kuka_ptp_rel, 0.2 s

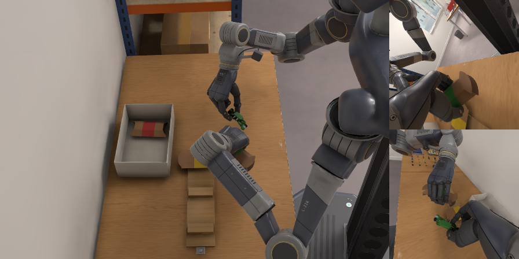R joints 37 42 -59 109 68 -93 1, 378 -35 892, -31 14 -94, 55 84 -6, 10, tips 16 29 124, 16 63 125, 7 45 62, -10 43 56, -22 42 51. L joints 56 50 -76 106 94 -91 -84, 361 96 862, 17 -23 -96, 57 82 -10, 40, tips 16 -17 124, 20 -74 125, 4 -70 124, -12 -79 122, -28 -76 109. Torso joints 515. Base. Camera 249 951 1993, 16 -63 -76, -98 -19 -5

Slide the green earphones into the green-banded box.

R: PTP_REL {A1 -2.33, A2 2.89, A3 2.04, A4 -0.73, A5 -5.28, A6 1.68, A7 9.54}
R: GRIP(0.0)
R: SET_thumb({thumb_x -0.8, thumb_y -3.7, thumb_z 2.0})
R: SET_index({index_x -1.3, index_y 3.6, index_z 2.8})
L: PTP_REL {A1 -2.36, A2 0.56, A3 0.21, A4 2.65, A5 2.07, A6 -1.34, A7 -4.68}
L: GRIP(25.6)
SET_torso({t1 -0.8})
